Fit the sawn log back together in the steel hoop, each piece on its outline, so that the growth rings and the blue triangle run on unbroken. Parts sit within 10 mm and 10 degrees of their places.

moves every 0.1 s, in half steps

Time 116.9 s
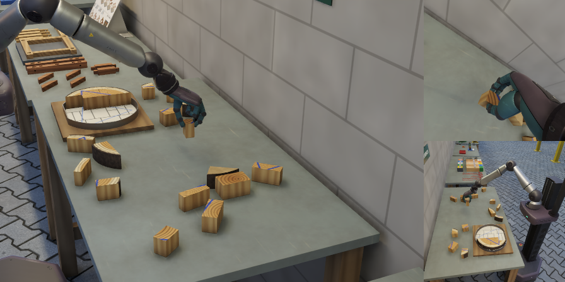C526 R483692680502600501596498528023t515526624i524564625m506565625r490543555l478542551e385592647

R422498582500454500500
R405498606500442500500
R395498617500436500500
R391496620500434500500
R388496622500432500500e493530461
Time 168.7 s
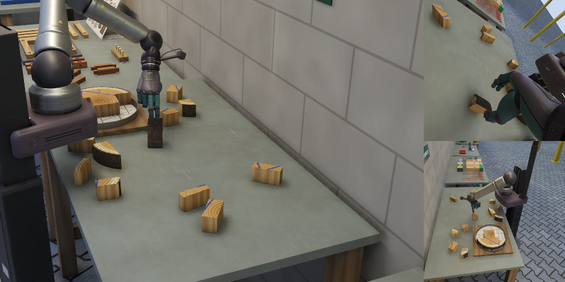C526 R454694705500600500503500400058t514510624i524583625m506583625r490540566l479539560e379593716

R501498496500490500500i500501500m500501500
R503498496500476500500
R505498497500448500500
R506498497500424500500
R508500497500404500500
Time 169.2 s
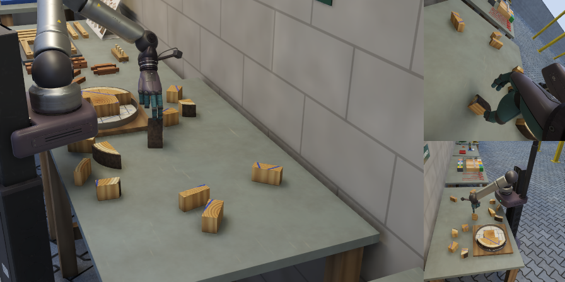C526 R455694704500600500525500403058t514510624i524584625m506584625r490540566l479539560e376591714

R508498497500394500500
R508498497500388498500
R508498497500386498500
R508498499500386498500
R508500499500386500500
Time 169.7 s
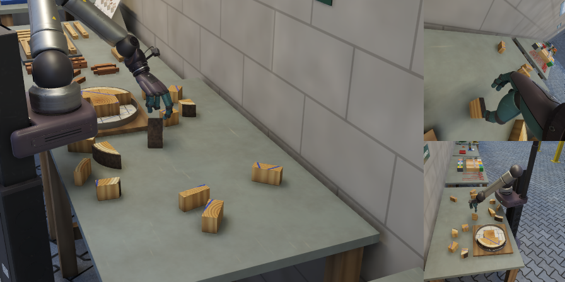C526 R457694704500600500584500446058t514510624i524584625m506584625r490540566l479539560e370581705

R508500499500386500500
R508500497500386500500
R508498497502386498500
R508498497502388498500
R508498499502388498500e626454451
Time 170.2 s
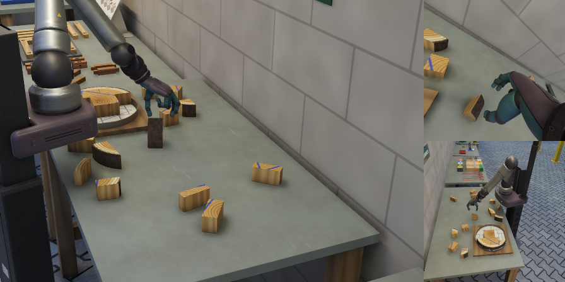C526 R459694704500600499598501520058t514510624i524584625m506584625r490540566l479539560e384569696

R508498499502386500500e630464451
R506496499504386501500e627478455
R506496499504386503500
R506498497502386502500
R509498495502388502500e592516492
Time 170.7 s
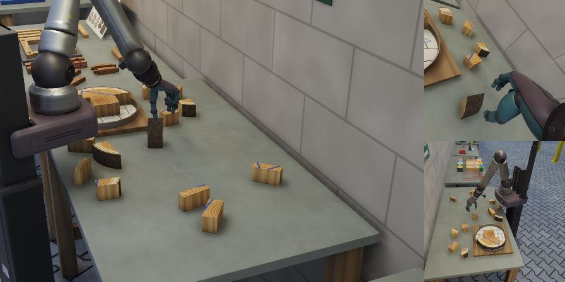C526 R461694705501600500556500583058t514510624i524584625m506584625r490540566l479539560e407565688

R509500493500398502500
R507500493500412502500
R505500493500432502500
R503500492500452502500
R503500494
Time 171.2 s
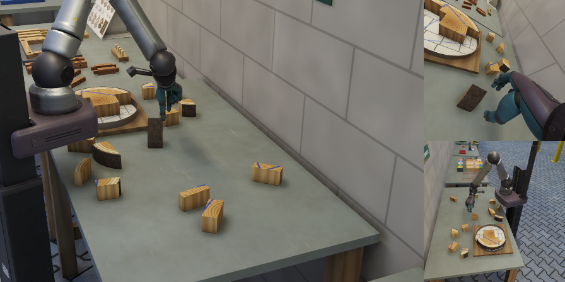C526 R462694704500600500502500600058t514510624i524584625m506584625r490540566l479539560e419569689

hold
hold
hold
hold
R500500498501500508500
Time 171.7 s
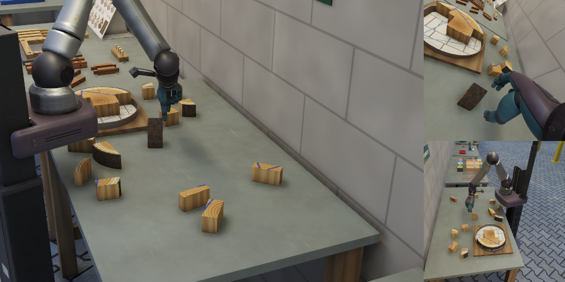C526 R463694704500600500497500600058t514510624i524584625m506584625r490540566l479539560e420570689

R502502498502500518500
R504510499501500540500
R506522497498500560500
R508542497495500578500
R509558495497498584500
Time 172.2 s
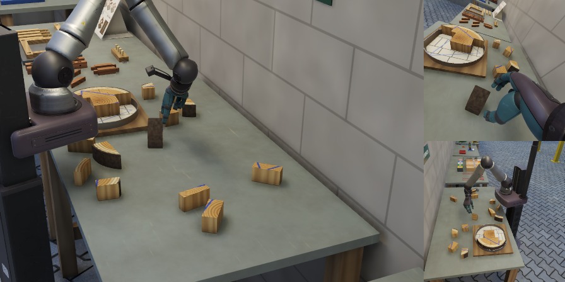C526 R463698705467594499496500600058t514510624i524584625m506584625r490540566l479539560e431578692

R507570495497500582500
R503572494496500572500
R501562496499500554500
R496550497499500538500
R488548496
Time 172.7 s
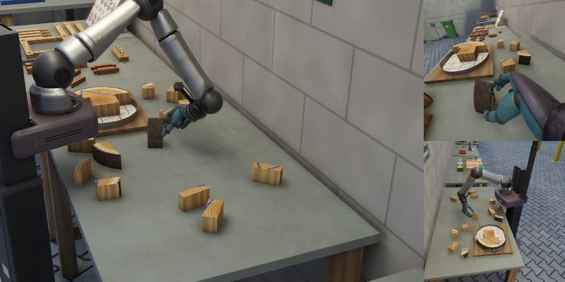C526 R462709704431573497496500600058t514510624i524584625m506584625r490540566l479539560e452602694

R478550497
R476544499
R476532499t501505500i500495500m500495500
R484518498
R490508497t500505500i500495500m500495500
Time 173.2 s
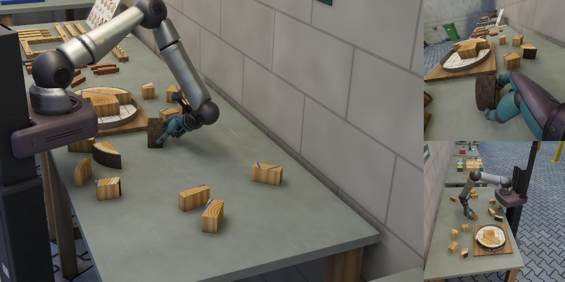C526 R458716704429571497496500600050t515514624i524580625m506580625r490540566l479539560e454609695

Rt500504500i500495500m500495500
Rt500504500i500495500m500495500
Rt500504500i500495500m500495500
Rt500500499i500499500m500499500
Rt500510498i499496499m500496498r500500499l500500499
Rt501520496i499491498m500492497r500500497l500500497
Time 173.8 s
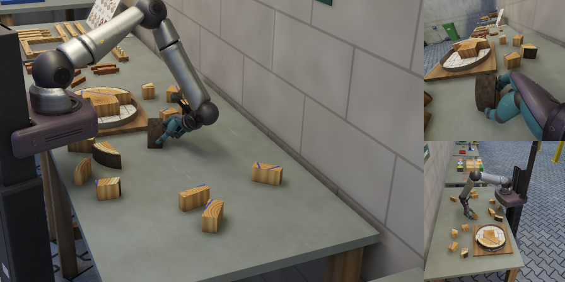C526 R458717704430571497496500600043t515517624i524575625m506575625r490540565l479539559e454609695

Rt502527494i499488497m500488496l501500497
Rt502525495i499488498r500500497
Rt502525494i499487498m500487497r500500497l501501497
hold
Rr500500497
R498494500t501525494r500500497l500500498
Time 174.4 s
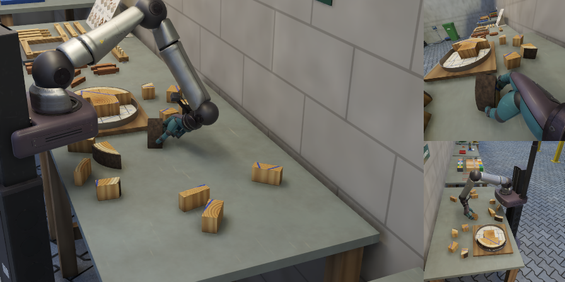C526 R458717704430571497496500600040t516519624i524575625m507575625r491540560l479540554e454609695

R498486500
R498474498r499501497l500500498
R500464498
R500462500501502492500
R502466502501506480500r500501499l500501499
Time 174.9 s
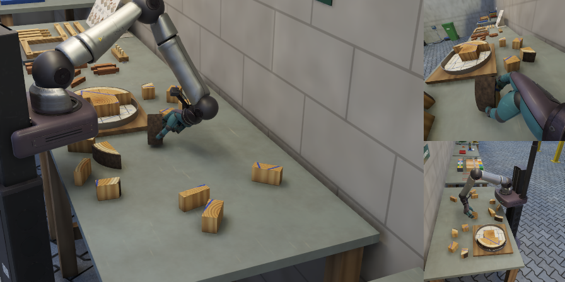C526 R458712704431572498497500600040t514519624i524574625m507575625r490541557l479540552e452605695

R503472506500514458500
R505476511500522437500e422408509
R504482515497526421500t503525493r500502499l500501499
R506488517494528412500
R506492517488530410500
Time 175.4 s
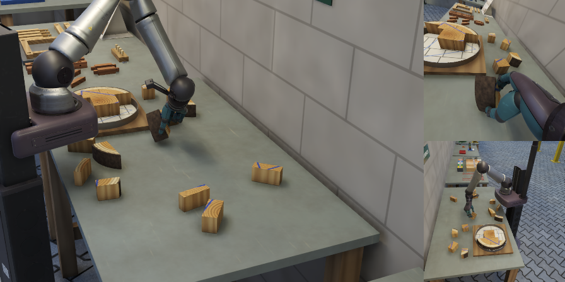C526 R461709708471596504512499599040t515519624i524574625m507575625r490543556l478542551e438588697

R506494515484530411500e374434523
R504496513481530415500e363462542
R502498512477530418500e344496563
R502502512475528420500e319534586
R504504513471528419500e282578599
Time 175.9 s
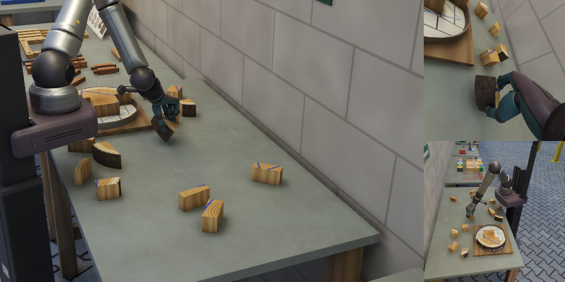C526 R464709711526596491532500595040t515519624i524574625m507575625r490543556l478542551e411581706

R506504515470526423500e257616594
R508500517472524427500e248646572
R508500517476520438500e274652542
R506502517484514453500
R502512514490508470500
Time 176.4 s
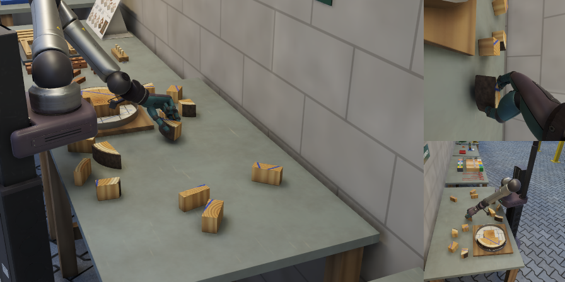C526 R467710713559574469546501589040t515519624i524574625m507575625r490543556l478542551e368605719

R501522508
R501528504497502492500
R500524500t503525494m499487496
R500518500t502513498i499494499m499493498
Rt499500500i500499500m500500501
